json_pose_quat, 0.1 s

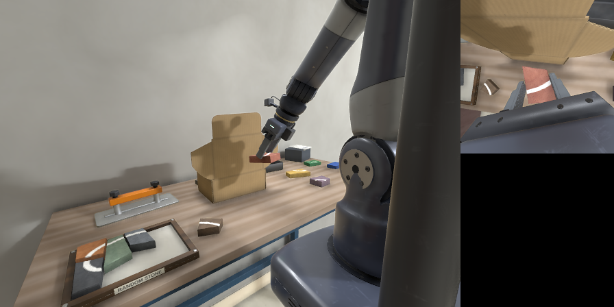R 422 0 174, 47 24 -85, 45 -89 0, 51. Base. Camera -143 374 322, 89 -40 -21, -41 -91 -5
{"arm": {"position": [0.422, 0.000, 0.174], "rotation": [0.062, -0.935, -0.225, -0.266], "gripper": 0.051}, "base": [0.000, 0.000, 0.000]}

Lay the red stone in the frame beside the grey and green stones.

{"arm": {"position": [0.419, 0.028, 0.177], "rotation": [0.055, -0.944, -0.194, -0.261], "gripper": 0.042}}
